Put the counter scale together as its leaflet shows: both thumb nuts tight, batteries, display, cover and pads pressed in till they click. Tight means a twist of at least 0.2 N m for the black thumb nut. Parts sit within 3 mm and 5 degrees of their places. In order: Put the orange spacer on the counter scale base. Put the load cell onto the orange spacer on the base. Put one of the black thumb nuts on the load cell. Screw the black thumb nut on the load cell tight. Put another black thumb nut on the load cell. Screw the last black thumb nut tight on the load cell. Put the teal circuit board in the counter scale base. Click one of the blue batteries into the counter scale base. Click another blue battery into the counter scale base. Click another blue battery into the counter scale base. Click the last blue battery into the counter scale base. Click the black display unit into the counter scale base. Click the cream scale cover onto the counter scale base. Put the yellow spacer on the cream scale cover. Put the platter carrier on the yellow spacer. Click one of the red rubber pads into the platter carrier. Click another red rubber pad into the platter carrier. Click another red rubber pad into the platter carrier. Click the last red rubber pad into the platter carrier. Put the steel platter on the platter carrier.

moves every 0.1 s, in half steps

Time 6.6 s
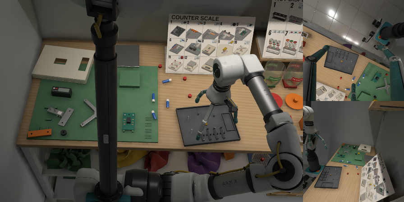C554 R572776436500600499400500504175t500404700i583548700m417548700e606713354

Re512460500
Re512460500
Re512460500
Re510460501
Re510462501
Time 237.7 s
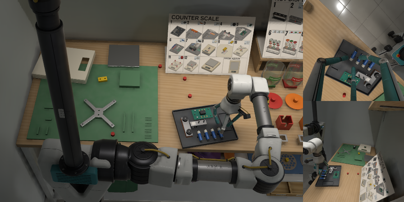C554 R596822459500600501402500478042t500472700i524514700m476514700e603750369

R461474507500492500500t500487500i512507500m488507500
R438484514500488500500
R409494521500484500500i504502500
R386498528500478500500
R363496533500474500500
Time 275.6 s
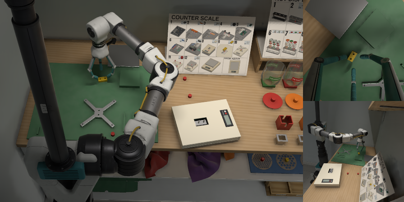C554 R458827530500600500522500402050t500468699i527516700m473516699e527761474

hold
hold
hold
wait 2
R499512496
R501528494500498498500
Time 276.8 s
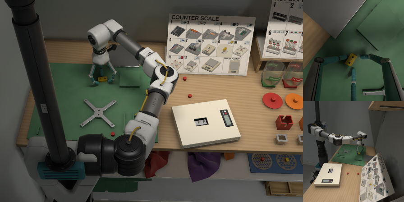C554 R458837530500600500523500403050t500468699i527516700m473516699e527765473

hold
hold
hold
Rt500513500i490494499m510494500
Rt500512501i488493500m512493501
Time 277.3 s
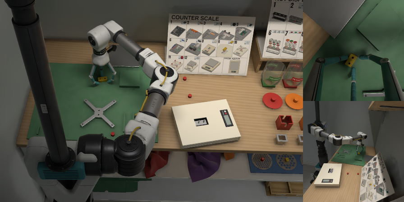C554 R458837530500600500523500403037t500476700i522513699m478513699e527766473

Rt500513500m510494500
Rt500510500i493496500m507495500
Rt500516497i492493498m508493498
Rt500518496i490490497m510490497
Rt500521494i489487496m511487495
Rt500522493i488483494m512483494
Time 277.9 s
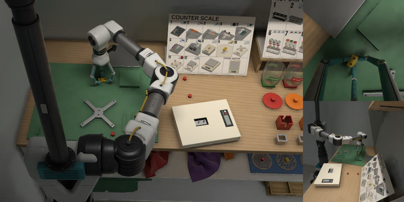C554 R458837530500600500523500403028t500481701i517513701m483513701e527766473

Ri487481493m512481493
hold
hold
R498492498
R498482498
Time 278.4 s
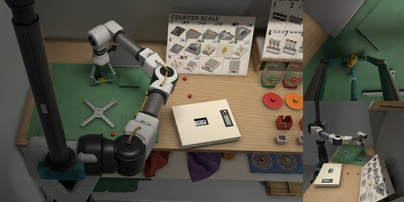C554 R458837529500600500523500403027t500480701i516511700m484511700e527766473

R498468500
R498456500
R498452498
R498456498
R498470498
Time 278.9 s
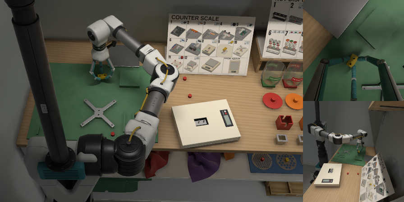C554 R458829530500600500523500403027t500480701i516511700m484511700e527762473

R498482498
R498492498498500500500
R498496498
hold
R498494498
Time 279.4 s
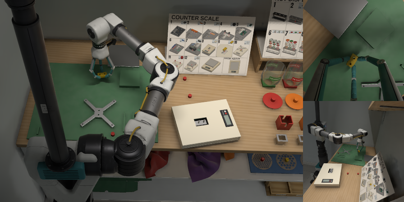C554 R458827530500600500523499403026t500480701i516511700m484511700e527761474

R499478496
R503460494
R520452486
R543456475
R576470459
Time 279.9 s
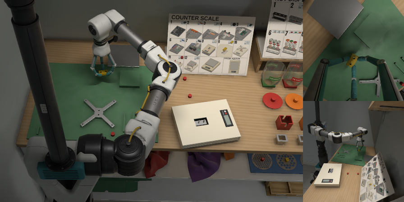C554 R461821528500600500523500403026t500480701i516511700m484511700e530758473

R602484444
R624494431
R637498423
R643498419500500500500e631498404
R646498418
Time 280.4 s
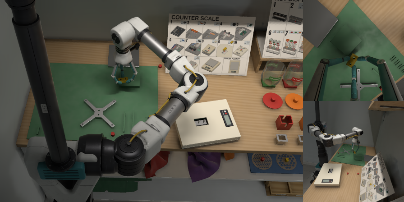C554 R488819514500600501523501403026t500480701i516511700m484511700e556758458

R646498418
R646498418498502500500
R645496420
R645496420
R645496420498500500500
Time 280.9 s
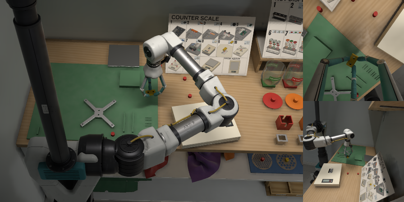C554 R517819499499600501522501403026t500480701i516511700m484511700e580757431

R647498420
R648496418
R646496418
R643496421500502500500
R639498423
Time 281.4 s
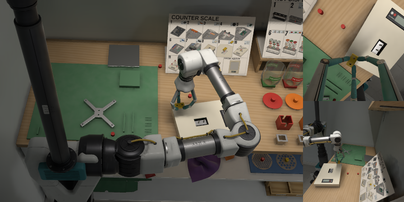C554 R550819482499600500522501403026t500480701i516511700m484511700e592753399

R624500431
R604506441
R572516459e504496440
R544524473e499498464
R520520488e500502484
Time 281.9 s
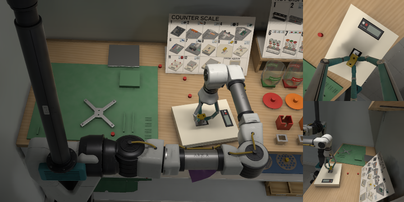C554 R574821469499600500521501402026t500480701i515511700m484511700e593749381

hold
hold
hold
R498502498502500500500
R498506498
R498510498502500502500
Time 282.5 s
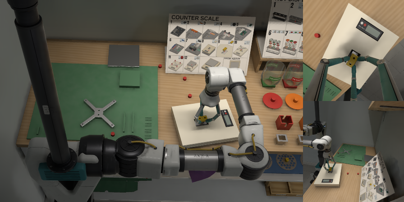C554 R576824468499600501521501402026t500480701i515511700m484511700e593749380

R498512498
hold
hold
hold
hold
R498504498
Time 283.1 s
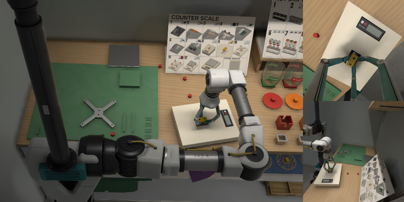C554 R576826468498600501521502402026t500480701i515511700m484511700e593749380

R498510498
R498514498
R496512498
R496508499502500500500
hold
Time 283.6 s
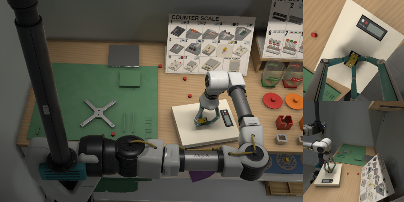C554 R575829468498600501521502402026t500480701i515511700m484511700e593749380

R498498498
hold
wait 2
Rt500502499i500499500m500499500
Rt500501500i500500501m500500501
Rt500499500i501500500m499500500
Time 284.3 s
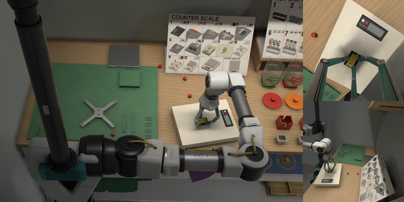C554 R575829468498600502521502402028t500479701i516512700m483512700e593749379

Rt500499500i501501500m499500500
Rt500498500i502501500m498501500
Rt500497500i503502500m497501500
Rt500490499i509504499m491504499
Rt500487498i514506499m487506499
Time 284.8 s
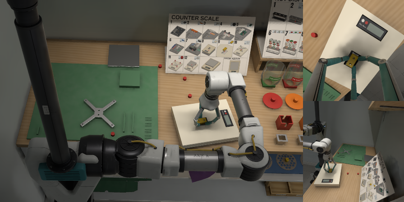C554 R575829468498600502521502402038t500473700i520513699m478514699e593749379

Rt500487499i515506500m486506500
Rt500498499i506502500m494502500
R498494498t500503500i500500501
R498486498t500504500i499499501m503499500
R498472498i499499501m505498500
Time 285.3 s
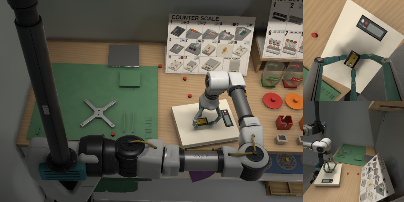C554 R575829468498600502521502402053t500469699i529517700m470517699e593749379

R498458498t500501500i498499500m504498500
R498452500i498499500
R498454500i498499500
R498464500
R496478498
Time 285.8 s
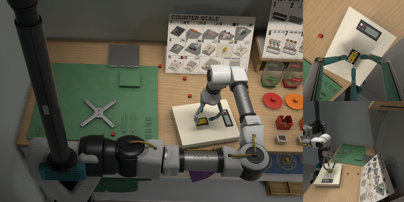C554 R576820468498600502521502402048t500470699i526515700m474515699e593748379

hold
hold
hold
R479498503t500497500i503502500m497501500
R456498511500502498500t500494500i506503500m495503500
R425498519i505503500
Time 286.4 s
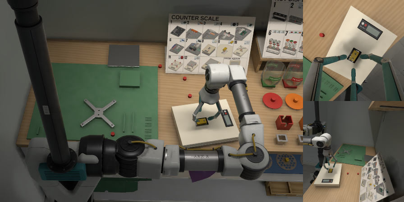C554 R574819469498600502521502402051t500468699i528516700m472516699e593749381

R402498526498506498500
R377498531498506500500
R360498537498508500500
R348500539498508500500
R344498541500508500500e476522622
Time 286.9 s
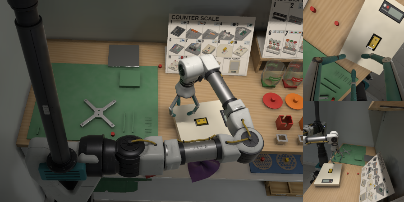C554 R547819476499600501516501401059t500464699i531518700m469518699e592753399

R342500538500508500500e465518629
R342498536500508498500e457514632
R341498530498508500500
R339498526498508500500
R338498520500508500500
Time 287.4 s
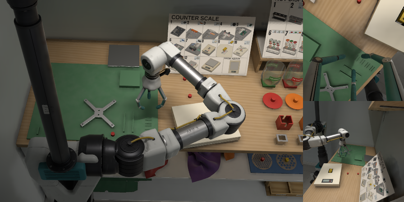C554 R513820484500600500510500401059t500464699i531518700m469518699e581757429

R337498514500508500500
R338498508502508500500e409510615
R338500504500508502500e402508608
R345500500500508502500
R353500501500508502500
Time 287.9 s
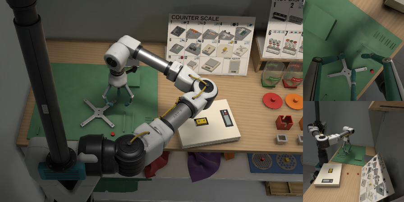C554 R481820486500600500505500400059t500464699i531518700m469518699e559759456

R375508500502506500500
R401520500502504500500
R438532498
R466536498
R486528498
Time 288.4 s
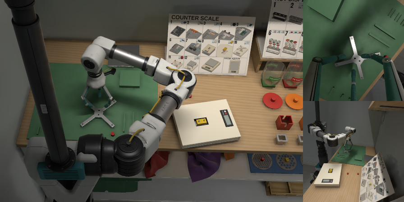C554 R458825486501600500501500400059t500464699i531518700m469518699e543763466

hold
hold
hold
hold
R498514498500502500500
R501528496
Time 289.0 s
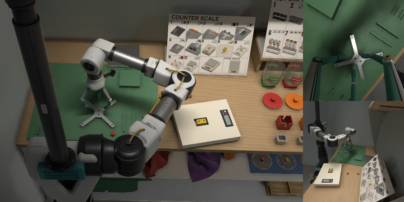C554 R458827486500600500501500400059t500464699i531518700m469518699e543764466

R501542496
R501542496
R498536498
R498526498
R498514498
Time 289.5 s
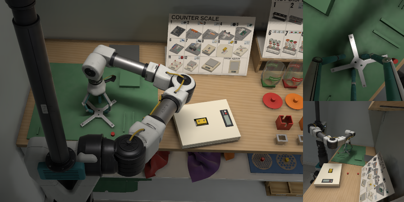C554 R458836486500600500500500400059t500464699i531518700m469518699e544768465

hold
hold
hold
Rt500502500i497499500m502499500
Rt500505500i495497500m504498500
Rm504498500
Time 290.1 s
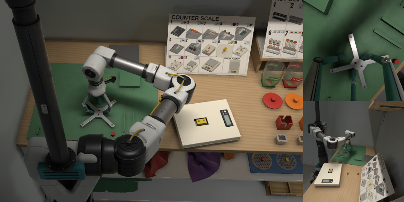C554 R458837486500600500500500400052t500467699i528516700m471517699e544769465

Rt500505500i495497500m504497500
Rt500504500i495497500m504497500
Rt500504500i495497500m504498500
Rt500504500i500500499m500501500
Rt500504500i500501499m500501500
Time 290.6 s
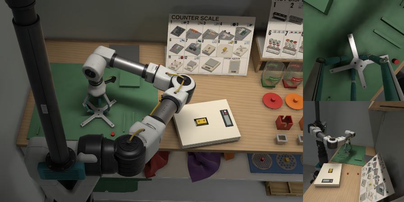C554 R458837486500600500500500400043t500474699i525514700m474515700e544769465

Rt500504500
Rt500504500
Rt500504500i500500501
Rt500504500
Rt500504500
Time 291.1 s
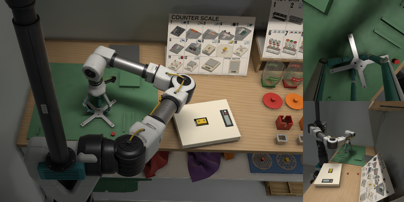C554 R458837486500600500500500400040t500481699i526515700m474515700e544769465

Rt500504500i500500499
Rt500504500
Rt500504500
Rt500504500
Rt500504500
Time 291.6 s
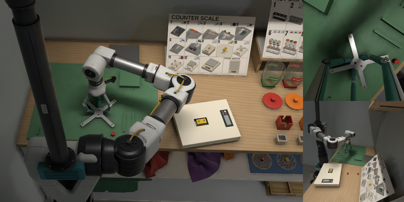C554 R458837486500600500500500400035t500488699i526515699m474515700e544769465

Rt500504500
Rt500502499i496498499m504497499
Rt500507497i488493497m512493497
Rt500510496i485492496m515491496
Rt500511496i484491496m517491495
R498492498t500512495i483491495m518490494
R498486498
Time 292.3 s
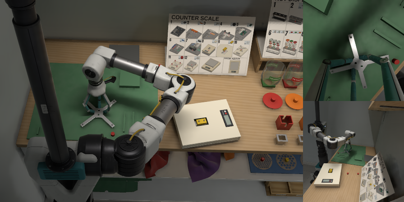C554 R458837486500600500500500400030t500491698i524513699m476514699e544769465

R498476498t500512495i482490494m519490494
R498468498t500512496i481489494m520489494
R498464498
R498464498t500513495i479488493m521487493
R496472499t500515494i477487492m524486492
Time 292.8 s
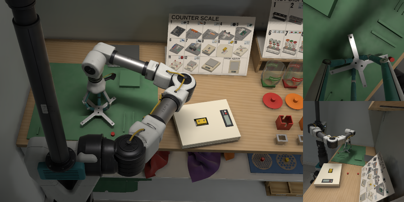C554 R458831486500600500500500400030t500491698i524513699m476514699e544766466

Rt500516494i475486491m525485491
Rm525486491
hold
hold
R500478498
